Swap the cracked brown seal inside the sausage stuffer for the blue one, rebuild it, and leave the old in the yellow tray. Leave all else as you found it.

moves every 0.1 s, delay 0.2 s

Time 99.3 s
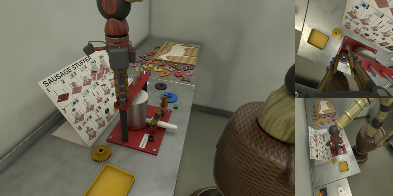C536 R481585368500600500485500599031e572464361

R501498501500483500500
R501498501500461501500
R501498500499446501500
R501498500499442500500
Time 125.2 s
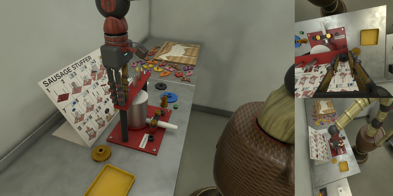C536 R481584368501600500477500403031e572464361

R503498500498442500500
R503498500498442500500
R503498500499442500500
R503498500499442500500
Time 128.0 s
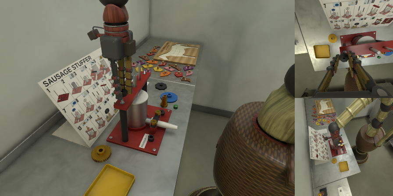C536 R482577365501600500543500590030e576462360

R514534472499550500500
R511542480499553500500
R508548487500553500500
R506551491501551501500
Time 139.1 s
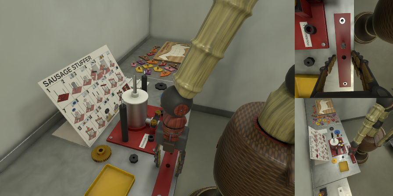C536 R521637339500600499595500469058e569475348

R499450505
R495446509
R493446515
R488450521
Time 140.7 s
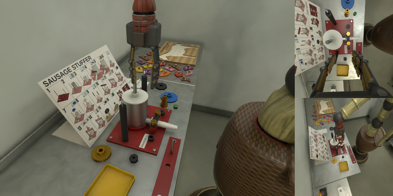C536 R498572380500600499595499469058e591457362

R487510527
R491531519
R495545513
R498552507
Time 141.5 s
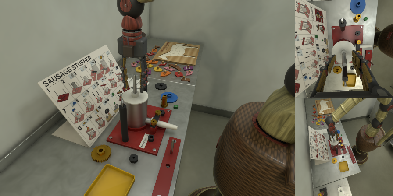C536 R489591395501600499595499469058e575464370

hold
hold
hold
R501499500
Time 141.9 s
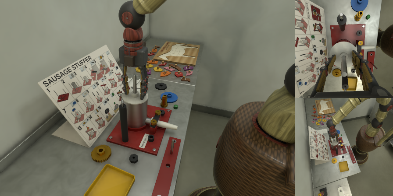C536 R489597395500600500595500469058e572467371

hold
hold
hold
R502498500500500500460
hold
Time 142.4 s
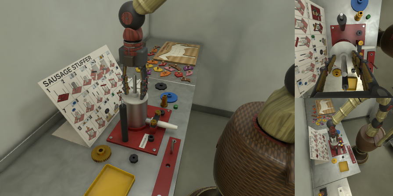C536 R489597395500600500595500469058e571467371

hold
hold
hold
hold
hold
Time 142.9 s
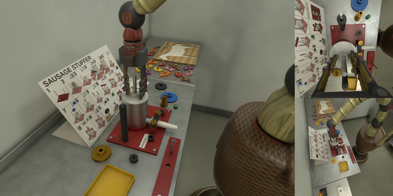C536 R489597395501600500595499469039e571467371

hold
hold
hold
R501496500
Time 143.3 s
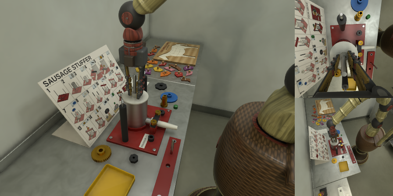C536 R489597395501600500595499469028e571467371

R501486500
R500473501500500501500
R500460501
R501454501
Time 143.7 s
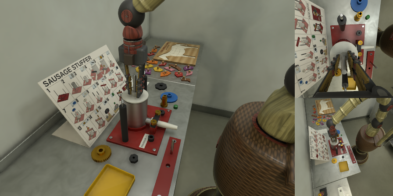C536 R489594395500600500595500469028e572466371

R501451500
R500452500
R498456496
R495464489
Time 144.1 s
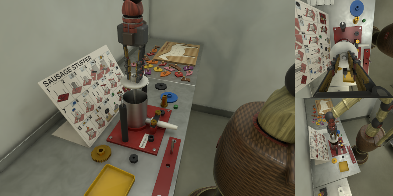C536 R489574395499600500595501469028e581460368

R489477473
R484491459
R482503450
R483511448
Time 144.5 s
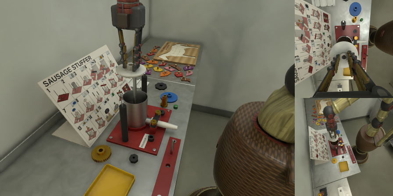C536 R486564388500600500595500469028e582459366

R485516448
R485517449
R484519450
R482521451
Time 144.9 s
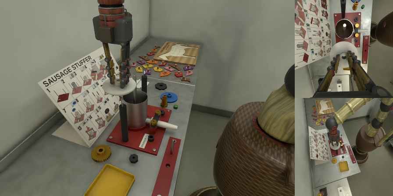C536 R477570364500600500595500469028e575462359

R478523453
R475524456
R473526459
R471528462
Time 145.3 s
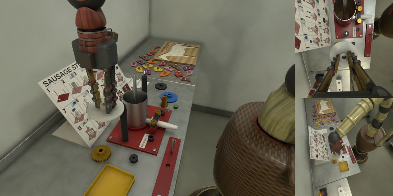C536 R468580345501600500595500469028e564468352

R469530465
R467532468
R466535472
R467538475
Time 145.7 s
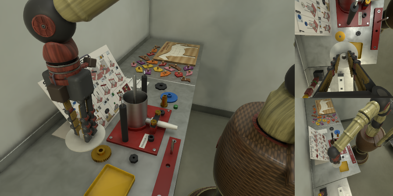C536 R457590331501600500595499469028e553475347

R469542479
R471544483
R475548487
R480549491
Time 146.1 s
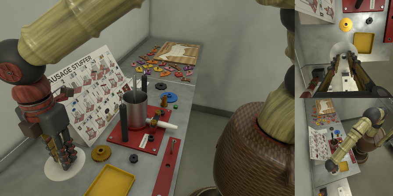C536 R443607321501600500595499469028e538490341

R487548496
R493541499
R499530501
R501517502500499501500
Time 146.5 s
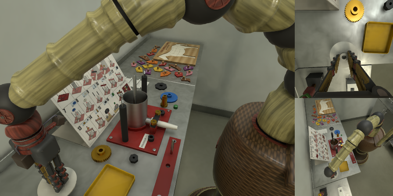C536 R435629317501600500595499469028e526509337

R501506502
hold
hold
R502501501500500500513
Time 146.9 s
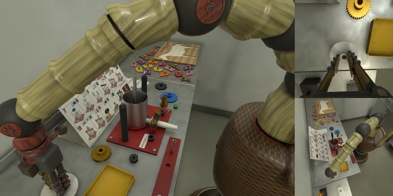C536 R435633317500600500595500470028e525511337

hold
hold
hold
R501499501
hold
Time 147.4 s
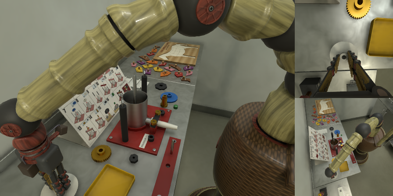C536 R435634317500600500595500470033e525512337

R502491501
R502479501
R504463504
R508451510
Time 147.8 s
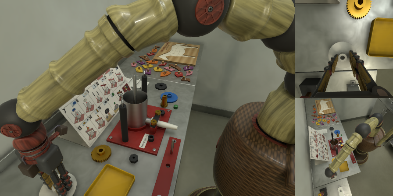C536 R435632317500600500595500470041e526510337

R515447519
R519448526
R523453531
R525457534
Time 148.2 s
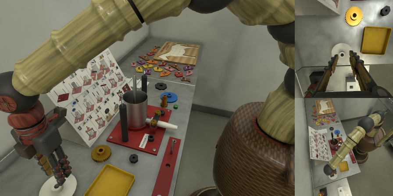C536 R438614323499600500595500470041e534496342

R528461537
R529463539
R530465541
R531467542
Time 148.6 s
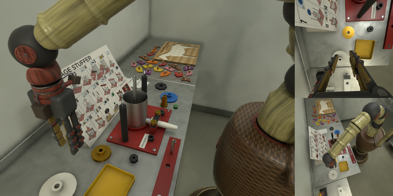C536 R447599335499600499595500470041e542485347

R531469543
R532470543
R532471544
R533473544
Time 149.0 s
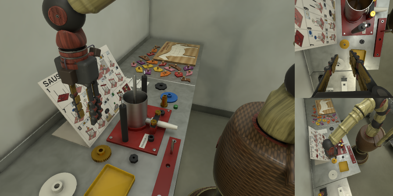C536 R460585354499600499595501470041e559471357

R533474545
R533475546
R533477546
R534481547
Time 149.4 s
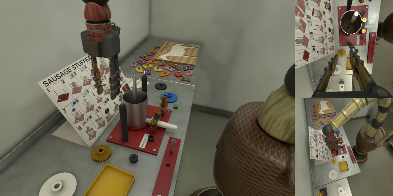C536 R473575371499600499595500470041e572463363

R532489544
R528500539
R521515528
R512531515
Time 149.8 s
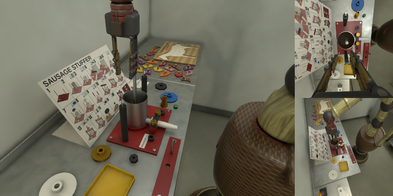C536 R484569387499600499595500470041e580460366

R505538505
R502535501
R502522501
R503509500
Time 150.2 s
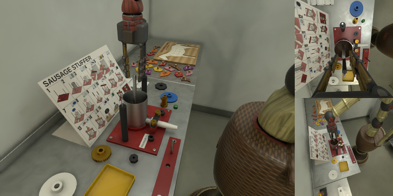C536 R489579395500600499595500470041e579462369

hold
hold
hold
R501499501
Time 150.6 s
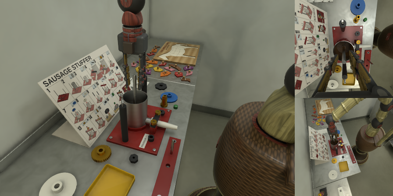C536 R489586395500600500595500470041e577463370

hold
hold
hold
hold
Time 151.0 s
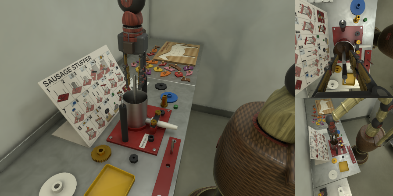C536 R489586395500600500595500470041e576463370

R501499501500500501466
hold
hold
hold
hold
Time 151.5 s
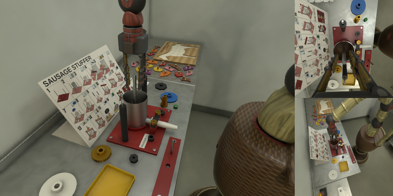C536 R489586395500600500595500470039e577463370

hold
hold
hold
hold
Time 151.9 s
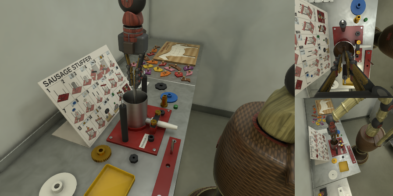C536 R489586395500600500595500470013e577463370

hold
R501491500
R501478500
R501463500
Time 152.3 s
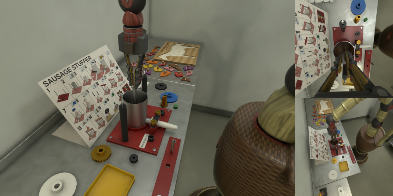C536 R489586395500600500595500469012e577463370

R501451500
R502447500
R501446501
R501447501
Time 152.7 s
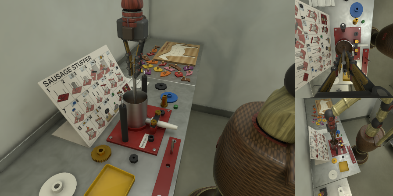C536 R489569395500600500595500470012e583459368

R501448501
R503445502
R509443505
R517443513
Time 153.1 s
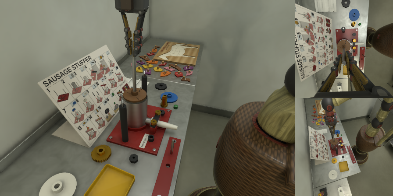C536 R489549395500600500595500470012e588456366

R524449523
R529461534500501500500
R532477544
R531491550
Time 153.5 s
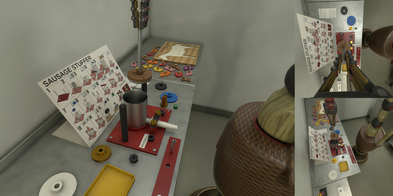C536 R496531401499600500595501470012e594453366

R530501552
R526508551
R522513549
R515523544
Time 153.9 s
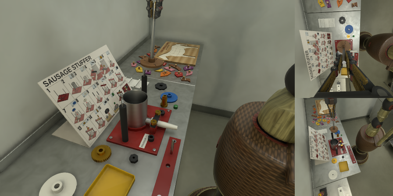C536 R508529421499600499595500469012e599452368

R508535537
R501546528
R495552520
R490555514
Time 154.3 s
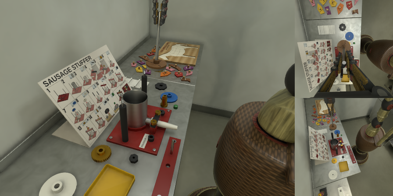C536 R512543440499600499595500469012e595455376

R487556511
R486556509
R486556508
R489554505
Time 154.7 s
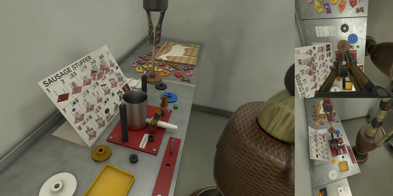C536 R507566445500600500595500469012e585461384

R493548503
R497538500
R500525499
R500512499
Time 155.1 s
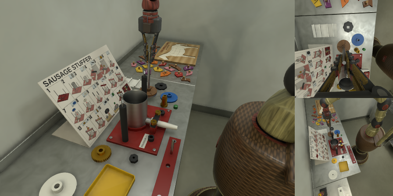C536 R503585447500600500595500469012e579466389

hold
R501499499
hold
hold
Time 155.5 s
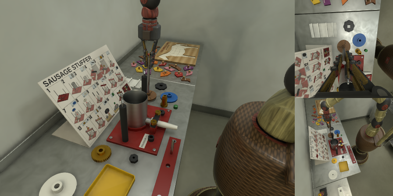C536 R503590447500600500595500469012e576468391

R501497500
hold
hold
hold
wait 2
